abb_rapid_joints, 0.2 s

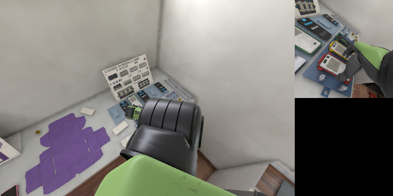R joints -17 31 97 -101 126, 246 -436 68, 0 0 -100, -54 -84 0, 73, tips 15 3 125, 24 91 125, 6 91 125, -10 40 66. Torso joints 887. Base. Head -68 53. Camera 77 -69 834, 23 -56 -79, -93 -37 0
MoveAbsJ [-16.7,30.6,96.8,-101.2,125.9], vmax, fine, tool0;
g_MoveTo 73.0;
Set_thumb [14.7,2.9,124.6];
Set_index [23.9,90.7,125.4];
Set_middle [6.0,90.9,125.5];
Set_ring [-10.0,40.2,65.8];
Set_torso [887.0];
Set_base [0.0,0.0,0.0];
Set_head [-68.2,52.6];

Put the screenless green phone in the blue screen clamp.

MoveAbsJ [-16.6,30.5,96.6,-101.0,125.9], vmax, fine, tool0;
g_MoveTo 73.3;
Set_thumb [14.8,2.5,124.6];
Set_index [23.9,90.9,125.3];
Set_middle [6.0,91.1,125.5];
Set_ring [-10.0,40.2,65.9];
Set_torso [895.6];
Set_head [-68.1,52.6];
